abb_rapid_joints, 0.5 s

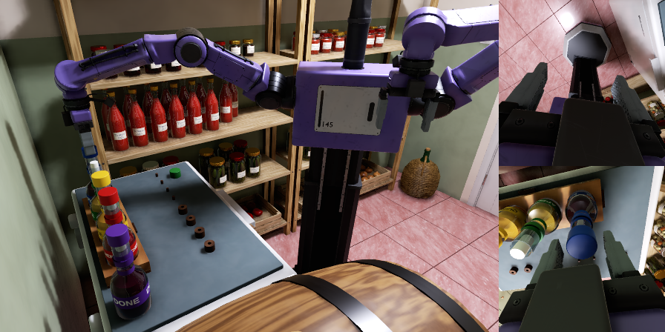R joints 144 44 -57 54 36 -87 4, 317 -772 1105, 0 0 -100, -75 -66 0, 60. L joints 155 39 65 122 -7 -103 101, 321 102 1239, 0 0 -100, 0 -100 0, 94. Torso joints 822. Base. Camera 1124 -123 1522, -87 -16 -47, -18 98 0
T_ROB_R: MoveAbsJ [144.5,44.0,-56.5,53.5,35.9,-86.8,4.3], vmax, fine, tool0;
T_ROB_R: g_MoveTo 59.6;
T_ROB_L: MoveAbsJ [155.3,39.2,64.8,121.9,-6.5,-103.0,101.0], vmax, fine, tool0;
T_ROB_L: g_MoveTo 94.0;
Set_torso [822.1];
Set_base [0.0,0.0,0.0];

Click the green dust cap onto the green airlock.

T_ROB_R: MoveAbsJ [155.3,33.5,-68.5,72.7,36.3,-81.3,-1.5], vmax, fine, tool0;
T_ROB_L: MoveAbsJ [155.1,39.1,64.8,122.0,-6.8,-102.7,101.0], vmax, fine, tool0;
Set_torso [823.5];
Set_base [0.2,0.0,0.0];
